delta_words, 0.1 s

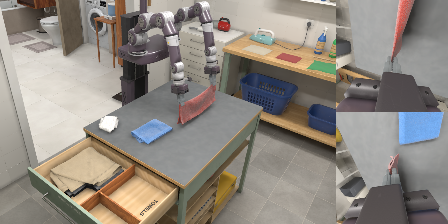R 121 903 1562, 17 97 -20, -77 25 59, 5. L 349 901 1848, 17 96 -21, -76 26 60, 5. Base. Camera 1911, 2 52 85, 100 -4 0

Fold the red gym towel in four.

R right 5 down 1 near 4 tipaway 0 open 1 L right 6 down 2 near 4 tipaway 0 open 1
